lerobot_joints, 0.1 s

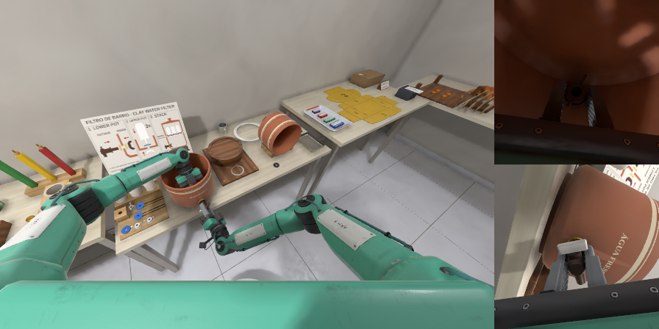R joints 49 -3 -123 72 -53 -70 4, 508 203 54, 82 57 1, -32 45 83, 21. L joints 55 37 -74 67 96 -89 62, 568 246 64, -45 -32 -83, 58 -81 -1, 28. Torso joints 701. Base. Head 0 48. Camera 135 2 770, 67 0 -75, 0 -100 0
{"right_j1.pos": 49.5, "right_j2.pos": -2.8, "right_j3.pos": -122.9, "right_j4.pos": 72.1, "right_j5.pos": -53.1, "right_j6.pos": -69.6, "right_j7.pos": 4.1, "right_grip.pos": 19, "left_j1.pos": 54.6, "left_j2.pos": 36.6, "left_j3.pos": -74.2, "left_j4.pos": 67.5, "left_j5.pos": 96.0, "left_j6.pos": -89.1, "left_j7.pos": 61.6, "left_grip.pos": 26, "t1.pos": 700.7, "forward.pos": 0.0, "left.pos": 0.0, "turn_left.pos": 0.0, "pan.pos": 0.0, "tilt.pos": 48.0}

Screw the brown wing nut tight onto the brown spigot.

{"right_j1.pos": 49.5, "right_j2.pos": -2.9, "right_j3.pos": -122.8, "right_j4.pos": 71.9, "right_j5.pos": -53.0, "right_j6.pos": -69.3, "right_j7.pos": 4.1, "right_grip.pos": 0, "left_j1.pos": 54.4, "left_j2.pos": 36.6, "left_j3.pos": -74.2, "left_j4.pos": 67.6, "left_j5.pos": 96.4, "left_j6.pos": -89.3, "left_j7.pos": 61.5, "left_grip.pos": 0, "t1.pos": 700.6, "forward.pos": 0.0, "left.pos": 0.1, "turn_left.pos": 0.0, "pan.pos": 0.0, "tilt.pos": 48.0}
